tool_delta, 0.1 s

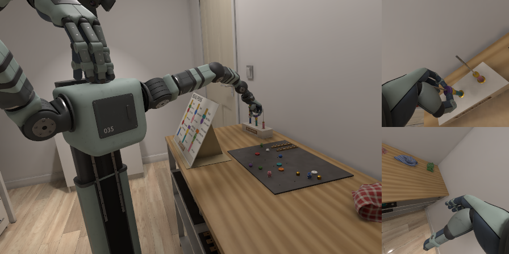R -148 15 372, 0 100 0, 70 0 -71, 81, tips 13 -10 103, 18 89 104, 3 90 105, -11 90 102. L 336 383 1380, -4 100 -5, -86 -6 -50, 8, tips 15 -24 91, 15 -52 92, 6 -37 55, -8 -35 49. Base. Camera 482, -3 28 96, 100 9 0

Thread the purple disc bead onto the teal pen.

R500500500500500500500 L500500500500500500501t500501500i500499500m500500500r500500500 B500500500
